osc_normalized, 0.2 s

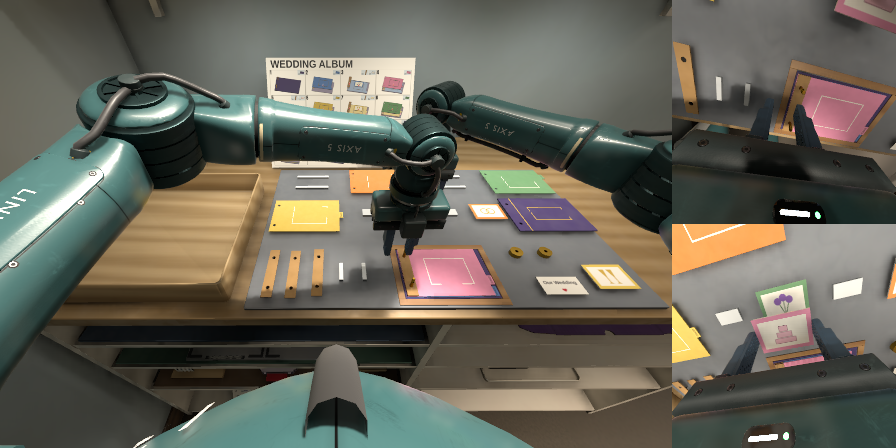R 569 -173 70, 0 1 -100, 0 -100 -1, 74. L 431 -115 71, 4 -1 -100, 2 -100 1, 29. Base. Head 0 44. Camera 111 0 439, 72 0 -69, 0 -100 0

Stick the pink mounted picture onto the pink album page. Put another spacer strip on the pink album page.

[-0.247, -0.069, -0.006, 0.000, 0.000, 0.000, -0.23, 0.131, 0.249, 0.013, -0.053, -0.087, -0.004, 0.09, 0.000, 0.000, 0.000, 0.000, 0.000]
